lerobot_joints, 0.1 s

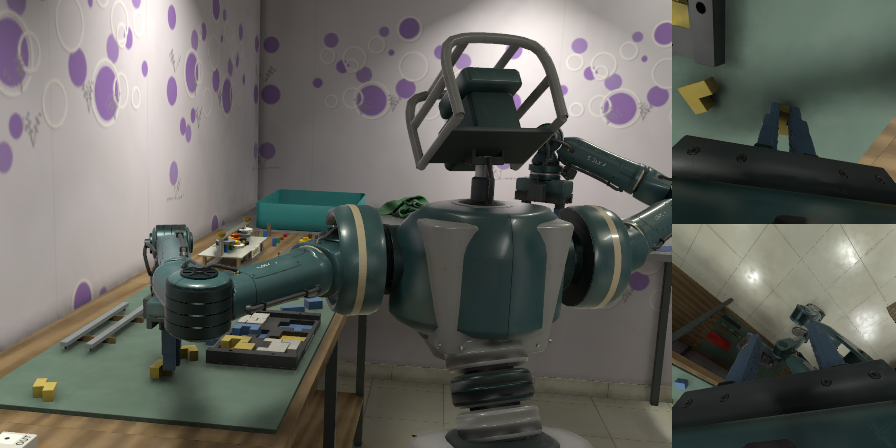R joints 115 64 -80 117 -64 113 -69, 341 -271 221, -1 0 -100, -78 -62 0, 57. L joints 93 135 -89 131 91 -94 -113, 144 503 40, 0 0 -100, -95 33 0, 13. Torso joints 262. Base. Camera -1118 485 499, 96 -20 -17, -20 -98 3
{"right_j1.pos": 114.8, "right_j2.pos": 63.7, "right_j3.pos": -80.0, "right_j4.pos": 117.1, "right_j5.pos": -63.5, "right_j6.pos": 112.8, "right_j7.pos": -68.8, "right_grip.pos": 52, "left_j1.pos": 93.4, "left_j2.pos": 134.6, "left_j3.pos": -88.7, "left_j4.pos": 130.9, "left_j5.pos": 90.6, "left_j6.pos": -94.5, "left_j7.pos": -112.7, "left_grip.pos": 12, "t1.pos": 261.7, "forward.pos": 0.0, "left.pos": 0.0, "turn_left.pos": 0.0}

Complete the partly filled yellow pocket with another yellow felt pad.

{"right_j1.pos": 114.9, "right_j2.pos": 63.6, "right_j3.pos": -80.0, "right_j4.pos": 116.9, "right_j5.pos": -63.4, "right_j6.pos": 112.9, "right_j7.pos": -68.8, "right_grip.pos": 52, "left_j1.pos": 93.7, "left_j2.pos": 133.6, "left_j3.pos": -83.4, "left_j4.pos": 130.6, "left_j5.pos": 94.1, "left_j6.pos": -98.7, "left_j7.pos": -108.6, "left_grip.pos": 9, "t1.pos": 260.9, "forward.pos": 0.1, "left.pos": 0.0, "turn_left.pos": 0.0}
